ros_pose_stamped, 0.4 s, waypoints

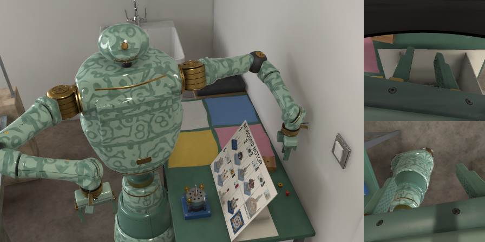R 354 -208 275, 0 1 -100, 1 -100 -1, 98. L 256 570 206, 0 -1 -100, 92 -40 0, 34. Base. Camera 1215 -180 1335, -74 23 -63, 32 95 -2
right_pose: {position: {x: 0.3539, y: -0.2081, z: 0.2749}, orientation: {x: -1.000, y: -0.006, z: 0.001, w: 0.004}}
right_gripper: {position: 0.0975}
left_pose: {position: {x: 0.2557, y: 0.5700, z: 0.2061}, orientation: {x: 0.835, y: 0.550, z: -0.002, w: 0.003}}
left_gripper: {position: 0.0339}
base: {forward: 0.0000, left: 0.0000, turn_left: 0.000}

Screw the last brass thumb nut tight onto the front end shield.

right_pose: {position: {x: 0.3541, y: -0.2082, z: 0.2747}, orientation: {x: -1.000, y: -0.006, z: 0.002, w: 0.004}}
left_pose: {position: {x: 0.2543, y: 0.5765, z: 0.0438}, orientation: {x: 0.830, y: 0.558, z: 0.001, w: 0.002}}
base: {forward: -0.0001, left: 0.0000, turn_left: 0.000}
